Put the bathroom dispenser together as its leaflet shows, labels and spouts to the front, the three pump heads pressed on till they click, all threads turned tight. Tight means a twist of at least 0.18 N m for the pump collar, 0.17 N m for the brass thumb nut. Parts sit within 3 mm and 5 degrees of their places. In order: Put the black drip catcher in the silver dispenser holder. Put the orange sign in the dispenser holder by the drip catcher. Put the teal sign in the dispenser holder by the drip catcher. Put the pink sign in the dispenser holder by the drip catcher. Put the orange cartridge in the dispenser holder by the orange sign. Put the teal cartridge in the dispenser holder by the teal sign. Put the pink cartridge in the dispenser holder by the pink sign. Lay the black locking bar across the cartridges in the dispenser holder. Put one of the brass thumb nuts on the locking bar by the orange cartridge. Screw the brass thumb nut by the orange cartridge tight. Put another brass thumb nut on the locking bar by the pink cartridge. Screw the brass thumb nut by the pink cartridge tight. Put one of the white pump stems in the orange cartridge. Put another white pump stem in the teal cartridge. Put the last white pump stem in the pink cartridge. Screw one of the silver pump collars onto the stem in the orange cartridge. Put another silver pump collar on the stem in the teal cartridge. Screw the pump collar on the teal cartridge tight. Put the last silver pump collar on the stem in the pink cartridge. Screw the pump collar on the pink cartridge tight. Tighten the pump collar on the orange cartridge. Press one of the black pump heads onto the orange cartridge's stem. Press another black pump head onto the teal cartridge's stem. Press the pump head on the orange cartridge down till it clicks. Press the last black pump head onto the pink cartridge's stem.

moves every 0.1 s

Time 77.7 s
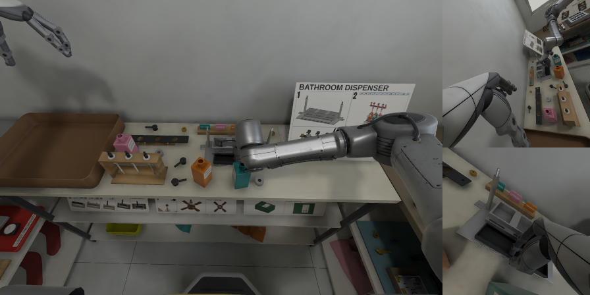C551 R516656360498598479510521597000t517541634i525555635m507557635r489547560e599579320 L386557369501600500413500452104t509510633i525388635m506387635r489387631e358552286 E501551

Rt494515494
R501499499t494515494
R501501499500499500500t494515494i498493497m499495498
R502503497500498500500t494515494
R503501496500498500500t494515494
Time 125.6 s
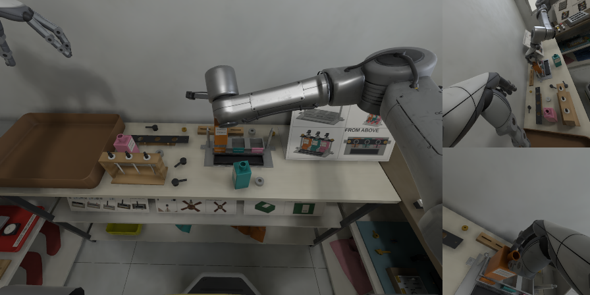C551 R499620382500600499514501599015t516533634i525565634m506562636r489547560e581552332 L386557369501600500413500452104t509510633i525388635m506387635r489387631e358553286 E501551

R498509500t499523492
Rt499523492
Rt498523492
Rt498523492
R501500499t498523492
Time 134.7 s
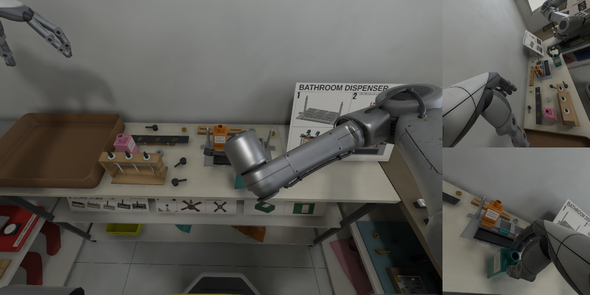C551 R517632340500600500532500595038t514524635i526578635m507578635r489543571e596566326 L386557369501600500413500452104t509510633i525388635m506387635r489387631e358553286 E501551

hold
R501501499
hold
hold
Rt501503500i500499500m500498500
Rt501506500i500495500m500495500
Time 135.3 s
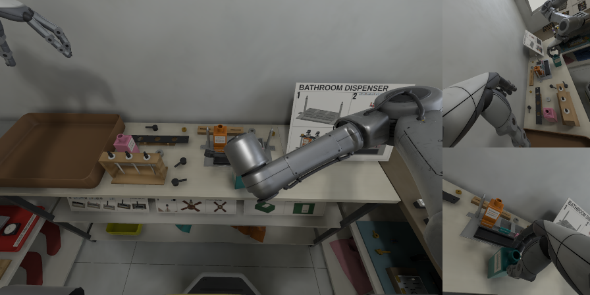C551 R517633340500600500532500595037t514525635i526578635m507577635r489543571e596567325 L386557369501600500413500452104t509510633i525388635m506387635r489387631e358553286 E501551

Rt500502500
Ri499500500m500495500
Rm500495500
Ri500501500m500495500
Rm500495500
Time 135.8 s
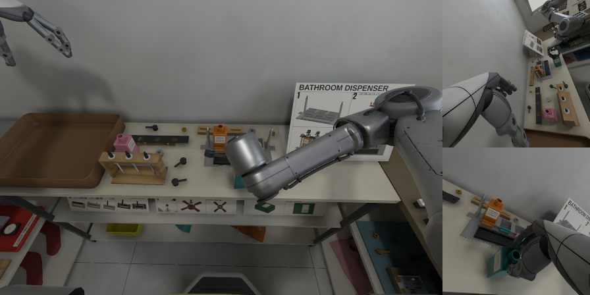C551 R517633340500600500532500595031t514525635i525578636m507569635r489543571e596567325 L386557369501600500413500452104t509510633i525388635m506387635r489387631e358553286 E501551

Rm500495500
Rm500495500
Rt501507498i500497499m500499499
Rt502518496i499492499m500496498r500500498
Rt503527492i499487497m500491495r500500497
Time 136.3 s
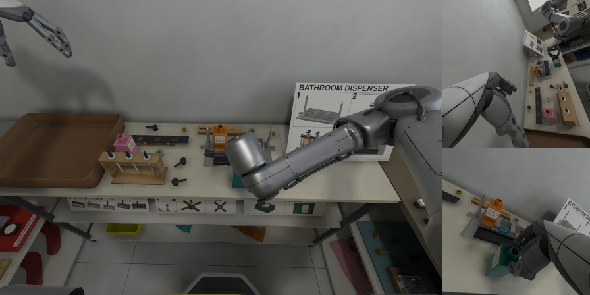C551 R517633340500600500532500595020t516532633i525574635m507564634r489544570e596567325 L386557369501600500413500452104t509510633i525388635m506387635r489387631e358553286 E501551

Rt501517495i499492498m500493497r500500497
Rt501515495r500500497
Rt501516495i498489498m500497500r500500497
Rt501517495r500500497
Rt501517494r500501497
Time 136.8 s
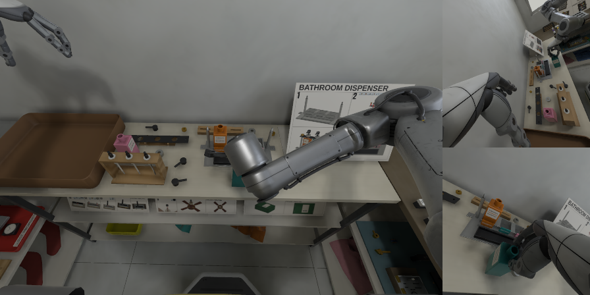C551 R517633340500600500532500595015t516535633i526575635m507557632r489544565e596567325 L386557369501600500413500452104t509510633i525388635m506387635r489387631e358553286 E501551

R501498499t502521493i498486497m499496498r500501497
R501492499t502522492i498485496r500501497e499492502
R501485502500498500500t501519493i498486496m500495498
R501478511500490500500t501516494i498484495m500496499r500501498
R502474521500481500500t500516494i498483495
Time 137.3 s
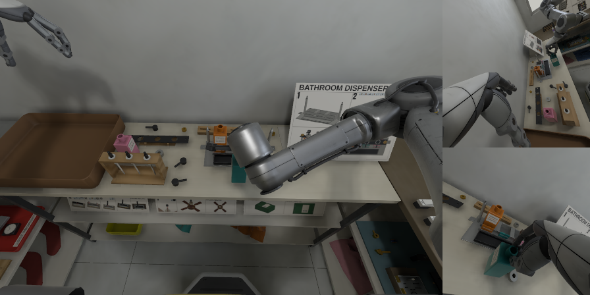C551 R517626343500600500523500597004t517542632i526574635m506552630r489545561e598561326 L386557369501600500413500452104t509510633i525388635m506387635r489387631e358553286 E501551

R503475530500473500500t501517493i498482495m500497499r500502499
R503478536500468501500t501517493e530465487
R503480538500465501500t501518493i498482495
R503480539500465501500t501518493i498481495m500497499
R503481539500465502500t501518493
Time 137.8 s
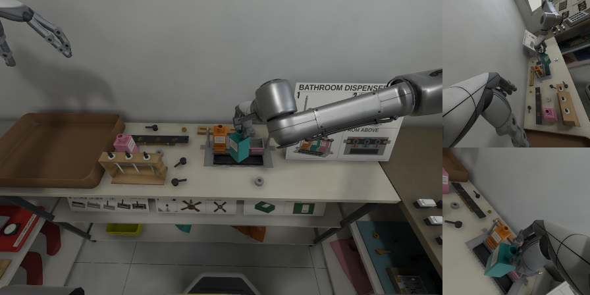C551 R518617361502600499469502595003t517542632i527573636m507551630r489547560e611544320 L386557369501600500413500452104t509510633i525388635m506387635r489387631e358553286 E501551

R503482539501465502500t501519492e508472493
R503487539501465502500t501520492i496481494m499497499
R503495538501467502500t501520492
R503510531501474502500t501520492
R503523522501481501500t502520492i497480494
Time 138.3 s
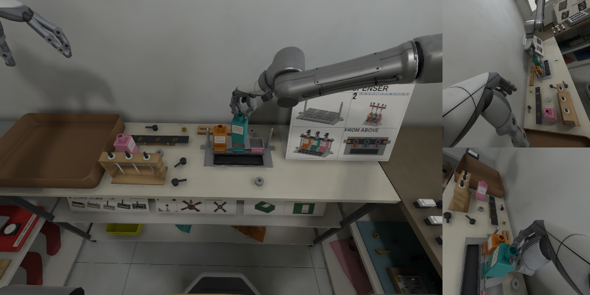C551 R519616382500600499419501559003t517542632i527573636m506550631r489547560e608530320 L386557369501600500413500451104t509510633i525388635m506387635r489387631e358553286 E501551

R502525512501489501500t502520492m500497499
R501518505501495501500t502520492
R502509501t502520492
Rt502521492i495479494m500496498
Rt502521492
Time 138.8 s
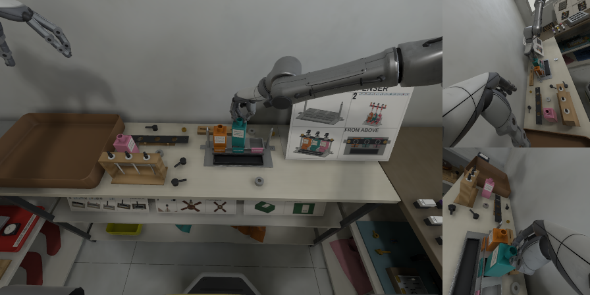C551 R519623384500600500415500552002t517542633i527572637m506549631r489547560e604534323 L386557369500600500413500452104t509510633i525388635m506387635r489387631e358553286 E501551

R500499498t502522491
Rt503523491m499496498
R501499498500497500500t503523491i497478493
R502498499500494501500t503523491e493494503
R502497499500490502500t503522491
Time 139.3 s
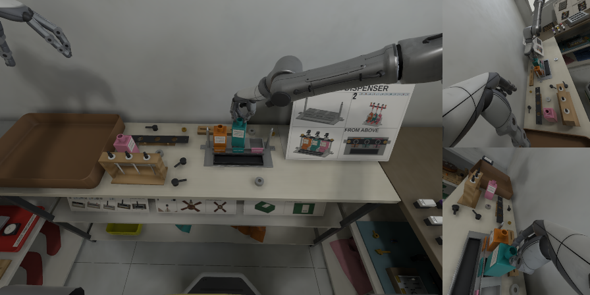C551 R519622385499600500412499547002t517542633i527572637m506548631r489547560e603533323 L386557369501600500413500452104t509510633i525388635m506387635r489387631e358553286 E501551

R502498499500488502500t503523490m500496498
R502499499500489502500t503523490
R502499498500492502500t503523490
R501498498500495501500t503523490
Rt503523490
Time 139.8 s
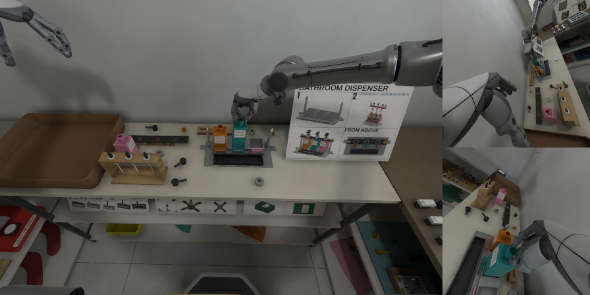C551 R519622384496600499406496533002t517542633i527572637m507548631r489547560e604537323 L386557369501600500413500452104t509510633i525388635m506387635r489387631e358553286 E501551

Rt503523491
Rt503523491
Rt503523490
R502500499
R502501499
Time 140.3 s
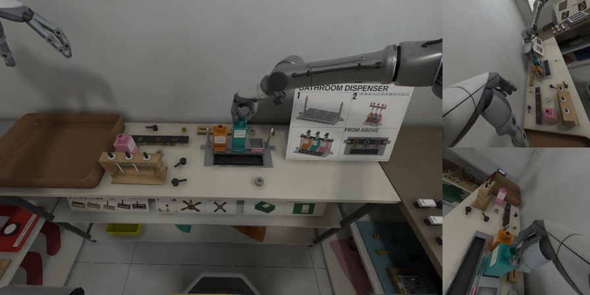C551 R519622385496600499406497533002t517542634i527572637m507548631r489547560e604537323 L386557369501600500413500452104t509510633i525388635m506387635r489387631e358553286 E501551

R502502499
R501503498
R501503498
R501504498
R501504499e495503503
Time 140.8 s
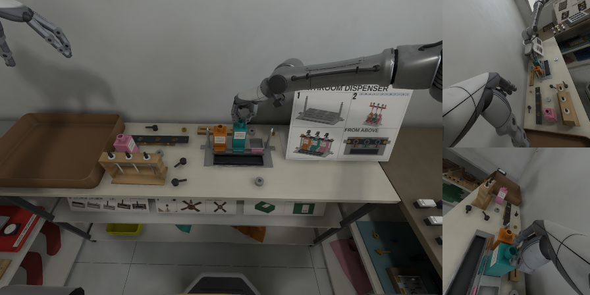C551 R519625384496600499406497533002t517542633i527572637m507548631r489547560e604539323 L386557369501600500413500452104t509510633i525388635m506387635r489387631e358553286 E501551

R501504499
R500504499
R501505498
R501505498
R501505498
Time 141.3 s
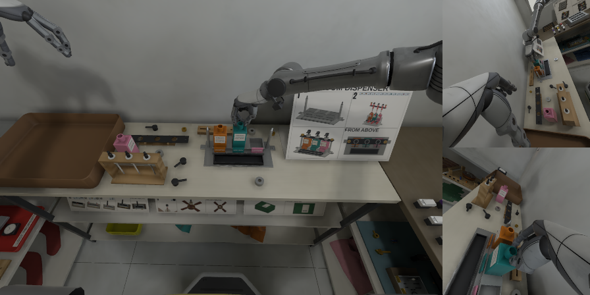C551 R519628384496600499406497533002t517542633i527572637m507548631r489547560e604539324 L386557369501600500413500452104t509510633i525388635m506387635r489387631e358552286 E501551

R501505499
R501504499
R500504498
R501504498
R501503499
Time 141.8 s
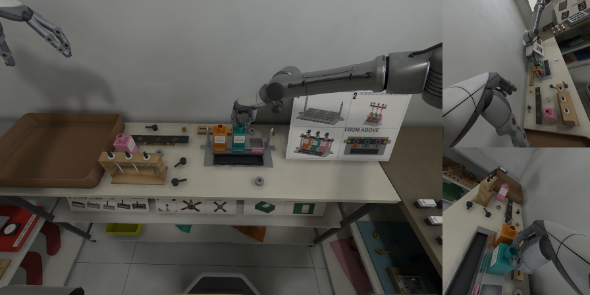C551 R519630385496600499406497533002t517542633i527572637m507548631r489547560e603541324 L386557369501600500413500452104t509510633i525388635m506387635r489387631e358552286 E501551

R501502499
hold
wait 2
R501499498t503514495i497486497m499498499
Rt500502500i500498500m500499500
Rt500499500i500500499m500501500
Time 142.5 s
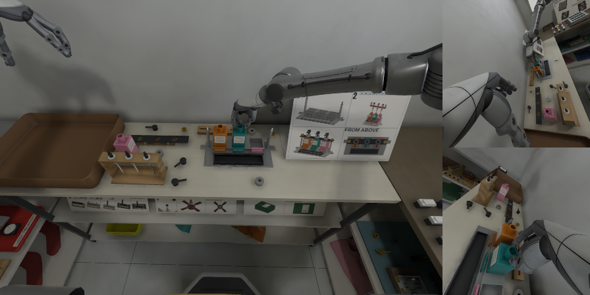C551 R519631385496600499406496533004t517541634i527574637m506548632r489547560e603542324 L386557369501600500413500452104t509510633i525388635m506387635r489387631e358552286 E501551

Ri500500499
Rt500500499i500500499m500501500
Rt500499500i500501500m500502500
Rt499497500i500504500m501505500
Rt499492500i499505499m501513502r500498504
Rt498489500i499505499m501520503r500499505
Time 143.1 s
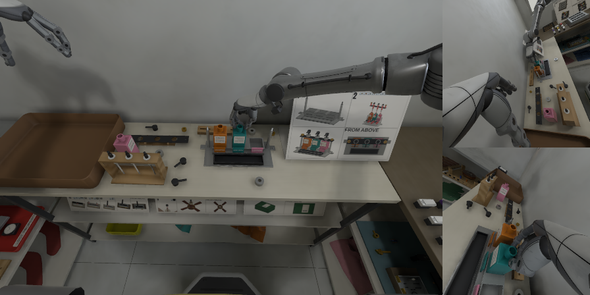C551 R519631385496600499406496533017t516535634i527579636m507559633r489546563e603542324 L386557369501600500413500452104t509510633i525388635m506387635r489387631e358553286 E501551

Rt498488500i499506499m500521503r500499506
Ri499503500r500499506
Rt499495500i499500500m499507501
Ri500498500r500498504
Ri500497500r500499502
Ri500497500
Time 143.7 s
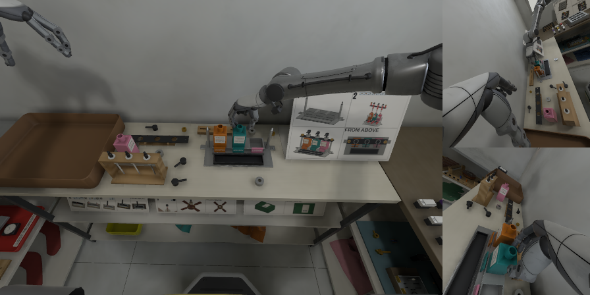C551 R519631385496600499406496533038t514524634i526581636m507577635r489543571e603542324 L386557369501600500413500452104t509510633i525388635m506387635r489387631e358553286 E501551

Ri500497500
Ri500497500
hold
Ri500499500
hold
Lr500505501
Lr499529498
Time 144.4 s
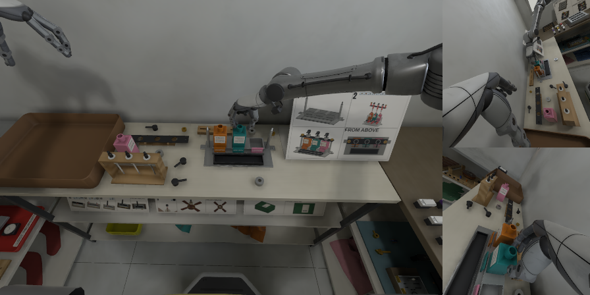C551 R519631385496600499406496533036t514524634i526577636m507577635r489543571e603542324 L386557369501600500413500452104t509510633i525388635m506387635r489391632e358553286 E501551

Li501500500r499563474
Lr500560447
Lr506533450
Lr502505471
Lr500500490
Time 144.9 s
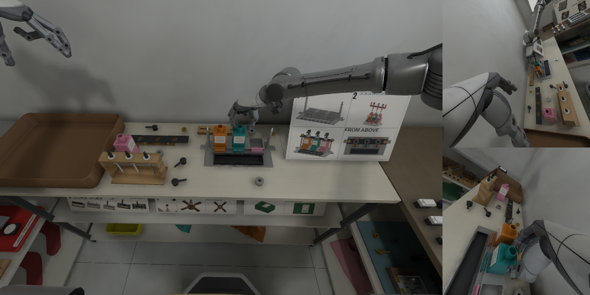C551 R519631385496600499406497533036t514524634i526577636m507577635r489543571e603542324 L386557369501600500413500452104t509510633i526388635m506387635r490456576e358553286 E501551

Lr500500494
R502495498 L502498498500497500500t501495501i500503501m500503500
R505483497500501500500 L502496498500491500500t501492501i500507501m500506500
R514472494500503500500e511482493 L502495498500483500500t502490500i500510500m500509500
R528466488500506500500e522471484 L503495498500475500500t502490500i500510499m500510500
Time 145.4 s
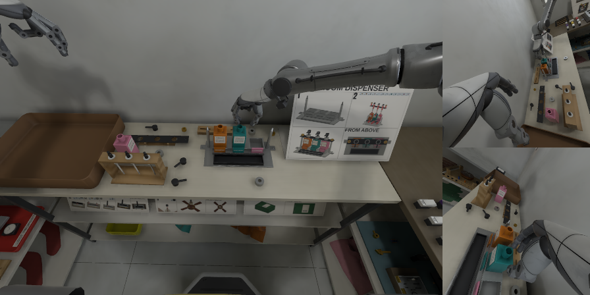C551 R524623383496600499407497536036t514524634i526577636m507577635r489543571e606537322 L386556368501600499423500436088t510500634i526398636m506395635r490457571e357552283 E501551

R541465483500508500500 L505496498501469500500t502490500i500509499m500511500
R547467480500510499500 L506499498501468500500t502490500i500509500m500511500
R549471480499510499500 L507503498500468500500t502490500i500510500m500511500
R549473481499510499500e532480465 L507507499500468500500t502490500i500510500m500510500
R549474481499510499500e530480462 L508511500501468500500t502490500i500510500m500510500
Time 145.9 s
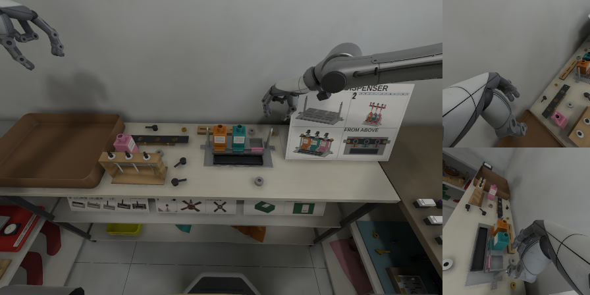C551 R546608375497600500414497551036t514524634i526577636m507577635r489543571e625522305 L388557369501600499467500406059t513486634i526412635m506411635r490457571e352550274 E501551

R550474481500511499500e528482460 L509515500501468500500t501491500i500510500m500511500
R550474480499511499500 L510519499500469500500t500495499i500504500m500503499
R550474480499510499500 L511522499500469501500t500502500m501500500
R550474481499510499500 L513527499500468501500t500501500i500502500m500502500
R550474481499510499500 L516534500500468500500t500498500i500502500m500501500
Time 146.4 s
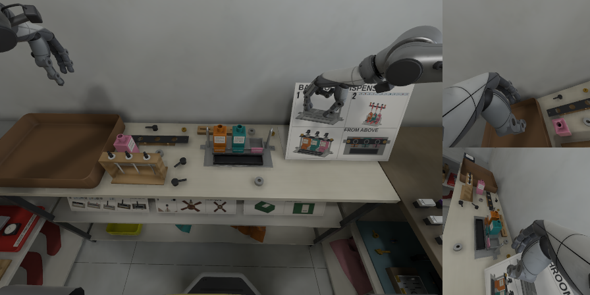C551 R575593364498600501427498568036t514524634i526577636m507577635r489543571e640515281 L394570369501600501532500405044t514480634i526420635m507420635r490457571e353554277 E501551

R550474481499510499500 L518540500500472500500t501482497i499509499m500508498r500500498
R550474480499511499500 L519546500500479501500t500499500i500501500m500502500r499500500
R548476481499510499500 L518551500499486501500t500497500i500502500m500502500
R542480483499509499500 L515554500499491500500t499507501i500497500m500498501r500500501
R535486487499507499500 L510554500500494500500
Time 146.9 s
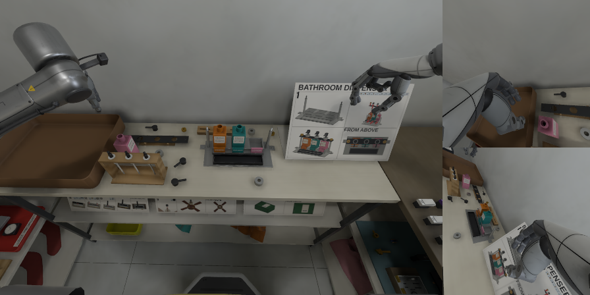C551 R599582355499600500440499580036t514524634i526577636m507577635r489543571e648515257 L403597370501600500559500419036t514475633i525423635m507423635r489457571e359570285 E501551

R526491491499505499500 L506555499500495500500t499503501
R516496493499504499500 L504553499500496500500i500499501
R507498496 L503547499500497500500
L502537499500497500500
L501526499
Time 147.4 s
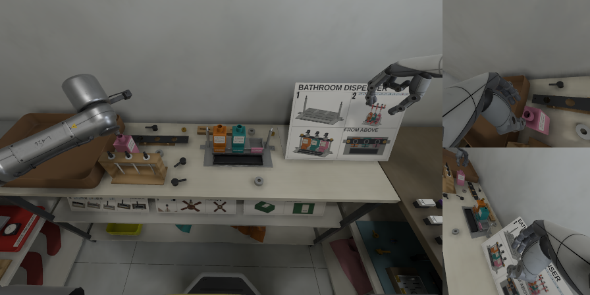C551 R606580353500600500444500583036t514524634i526577636m507577635r489543571e649515251 L405621370501600500564500424039t514477634i525422636m507422635r489457571e364585283 E501551

L500516499
hold
hold
hold
hold
L499500499
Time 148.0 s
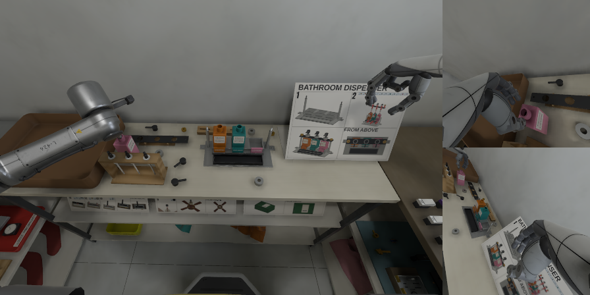C551 R606580353500600500444500583036t514524634i526577636m507577635r489543571e649515251 L405624370500600500564500424039t514477634i525422636m507422635r489457571e364587282 E501551

hold
R498500499
hold
R499499499
L500499499
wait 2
L501504498
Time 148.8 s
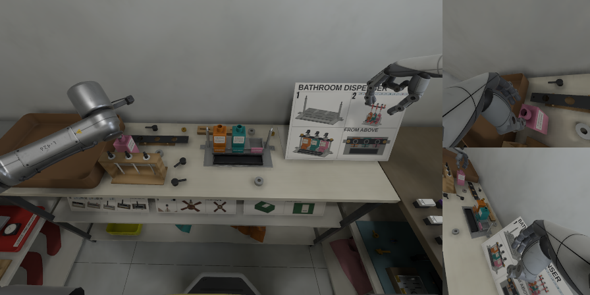C551 R605580353500600500444500583036t514524634i526577636m507577635r489543571e649515251 L405624370500600500564500424039t514477634i525422636m507422635r489457571e364587282 E501551

L502511498e502504500
L502514498e503505500
L501513498e503505500
L500511499
L499508499
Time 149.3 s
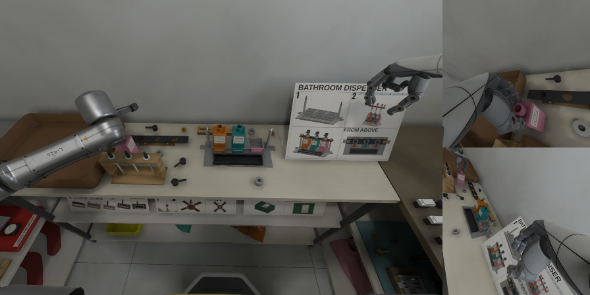C551 R605580353500600500444500583036t514524634i526577636m507577635r489543571e649515251 L406631370500600500564500424039t514477634i525422636m507422635r489457571e365590282 E501551

L499504499
hold
hold
Lt500498500i500502500
Lt501495500i500506500m500504501
Lt501494500i500507500
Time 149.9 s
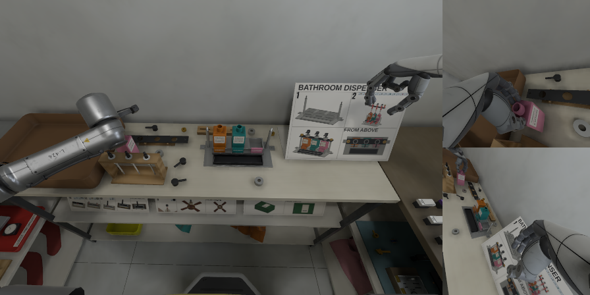C551 R605580353500600500444500583036t514524634i526577636m507577635r489543571e649515251 L406632370500600500564500424035t514474634i525424636m507423635r489457571e365590281 E501551

Lt501495500i500507500m500505500
Lt501495500i500507500m500506500
Lt501496500i500507500m500506500
Lt501496500i500507500m500506500
Lt501495500m500506499
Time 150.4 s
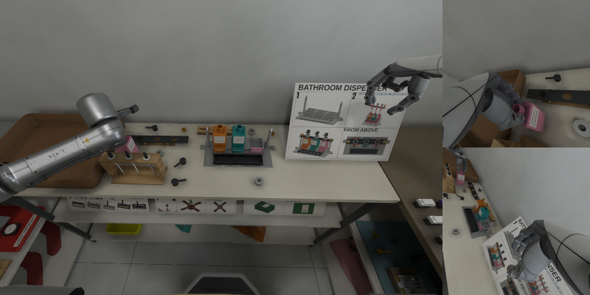C551 R605580353500600500444500583036t514524634i526577636m507577635r489543571e649515251 L406632370500600500564500424019t515468635i526434636m507432636r489457571e365590281 E501551

Lt500500499i500501499m500504499
Lt501490497i499506498m500504498r500500499
Lt502480493i498511496m499508496r500500497
Lt502476493i498512496m499509496
Lt502480494i498511496m500508496r500500497
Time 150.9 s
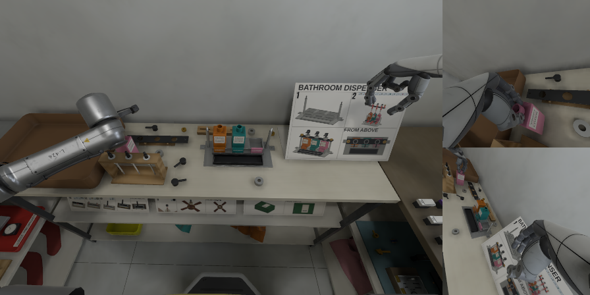C551 R605580353500600500444500583036t514524634i526577636m507577635r489543571e649515251 L406632370500600500564500424015t516466634i526436636m506434635r489457569e365590281 E501551

Lt502481494r500500497
Lt502481494m500509496r500500497
Lt502480493i498512496r500500497
Lt502479493r500499497
Lt502479493r500499497
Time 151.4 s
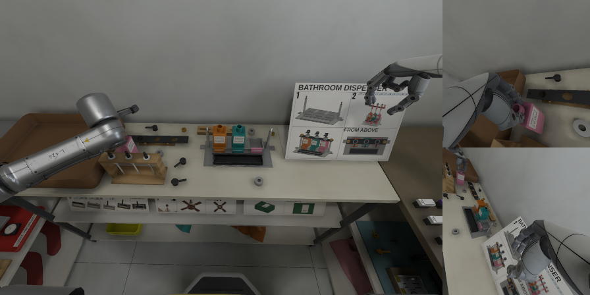C551 R605580353500600500444500583036t514524634i526577636m507577635r489543571e649515251 L406632370500600500564500424015t516466634i526436636m507434635r489456564e365590281 E501551

L501493499t502478493m500510496r500499497
L502486498500501500500t502478492i497513495r500499498
L511480498501508501500t502477492
L522476497501516501500t502477492m499511495r500498499
L534472498501522501500t502476491
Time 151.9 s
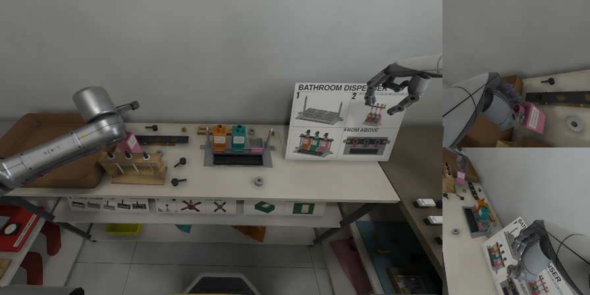C551 R605580353500600500444500583036t514524634i526577636m507577635r489543571e649515251 L410626370500600501558501418015t516466634i526437636m507434635r489455561e364587283 E501551

L542469500502525501500t503474490i497515494m499512494
L548470502503525501500t503474490m499512495e506488519
L549471503504525500500t502474490
L549473503504524500500t502474491
L550474503504523499500t502475490m500513494
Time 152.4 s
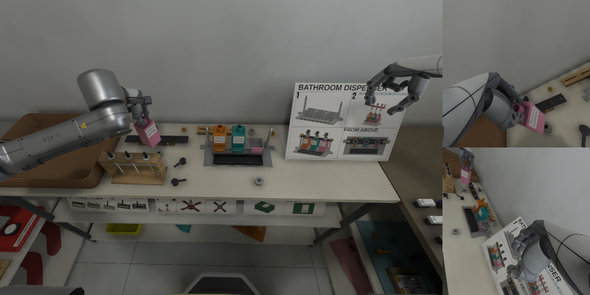C551 R605580353500600500444500583036t514524634i526577636m507577635r489543571e649515251 L436609372498600507512508401014t516465634i527437635m506433635r489453560e368582292 E501551

L550474503503521499500t502475490
L550474503502520499500t502475490
L550473502501518499500t502475490
L550473502500516499500t502475490
L549473501500515499500t502475490e529486531
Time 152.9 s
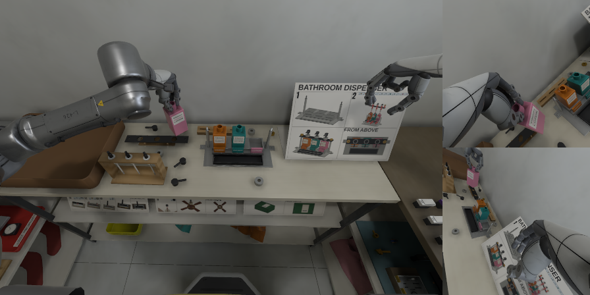C551 R605580353500600500444500583036t514524634i526577636m507577635r489543571e649515251 L460597373502599510480511403014t516465634i527437635m506433635r489453560e380578307 E501551

L550473501500514499500t502475490e530484530
L549473500499513500500t502475490
L549474500498512500500t502475490
L549474499498511500500t502475491
L549474499498510500500t502475491
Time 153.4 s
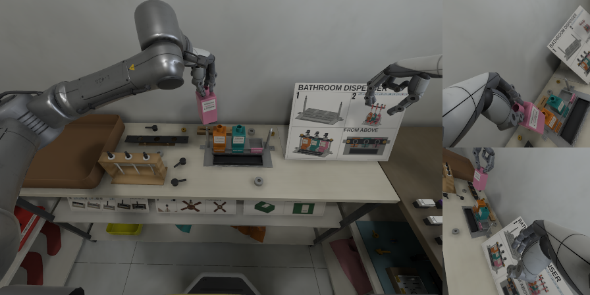C551 R605581353500600500444500583036t514524634i526577636m507577635r489543571e649515251 L490582374503600507455507411014t516465634i527437635m506433635r489453560e398568323 E501551

L550476499498510500500t502475491
L551481500498510500500t502475490
L552491501499511501500t502475490
L552504502499511501500t502475490
L547520504499510500500t502475490
